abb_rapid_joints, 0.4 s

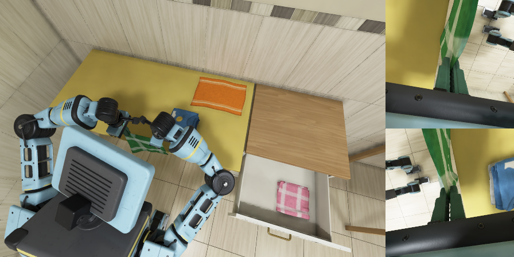R joints 132 29 -64 98 -73 102 -15, 484 -80 1041, 0 29 -96, 100 0 0, 4. L joints 152 23 -90 93 117 -99 -18, 480 75 1038, 0 0 -100, -100 0 0, 3. Torso joints 300. Base. Camera 250 -323 1787, 41 12 -90, 28 -96 -1
T_ROB_R: MoveAbsJ [131.6,28.8,-64.0,97.8,-73.0,101.9,-14.7], vmax, fine, tool0;
T_ROB_R: g_MoveTo 4.1;
T_ROB_L: MoveAbsJ [151.9,22.9,-90.3,92.6,116.8,-99.2,-18.2], vmax, fine, tool0;
T_ROB_L: g_MoveTo 3.2;
Set_torso [300.5];
Set_base [0.0,0.0,0.0];

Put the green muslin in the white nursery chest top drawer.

T_ROB_R: MoveAbsJ [131.6,28.6,-64.0,97.5,-73.1,102.0,-15.0], vmax, fine, tool0;
T_ROB_R: g_MoveTo 0.0;
T_ROB_L: MoveAbsJ [151.8,23.0,-90.4,92.5,116.7,-99.2,-18.4], vmax, fine, tool0;
T_ROB_L: g_MoveTo 1.4;
Set_base [-48.1,-38.1,0.0];
